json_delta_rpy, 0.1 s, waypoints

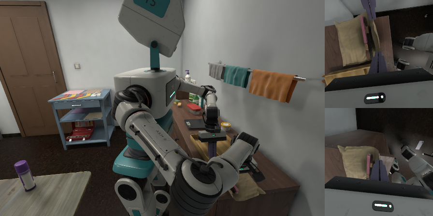R 413 -110 45, -9 23 -97, -92 -39 -1, 2. L 355 20 48, 9 -23 -97, -92 -39 1, 2. Base. Camera 291 -664 588, -26 90 -35, 96 27 -2

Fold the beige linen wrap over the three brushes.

{"right": {"position": {"x": 22.3, "y": 8.9, "z": 10.5}, "rotation": {"roll": -0.4, "pitch": -0.2, "yaw": 0.0}, "grip": 0.00}, "left": {"position": {"x": 24.5, "y": 10.9, "z": 10.4}, "rotation": {"roll": 0.3, "pitch": 0.2, "yaw": 0.0}, "grip": 0.00}}
